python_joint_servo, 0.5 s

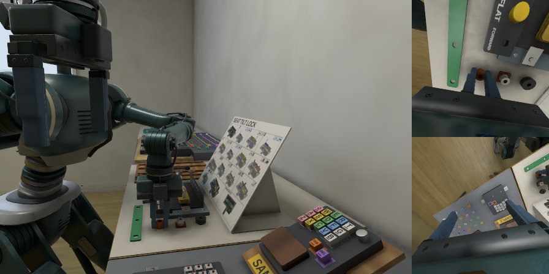R joints 10 121 3 102 123 -96 12, 334 -448 297, 0 0 -100, 0 100 0, 110. L joints 77 -5 -92 88 78 -89 22, 344 -124 14, -1 -1 -100, 95 31 -1, 19. Torso joints 344. Base. Camera 518 -736 332, -9 99 -15, 100 9 1
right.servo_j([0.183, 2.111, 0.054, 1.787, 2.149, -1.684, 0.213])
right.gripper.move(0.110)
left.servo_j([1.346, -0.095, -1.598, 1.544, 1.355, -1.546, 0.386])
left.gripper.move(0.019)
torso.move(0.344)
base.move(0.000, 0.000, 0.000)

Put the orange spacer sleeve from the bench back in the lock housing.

right.servo_j([0.184, 2.110, 0.052, 1.788, 2.148, -1.683, 0.214])
left.servo_j([1.413, -0.084, -1.551, 1.576, 1.421, -1.591, 0.398])
left.gripper.move(0.000)
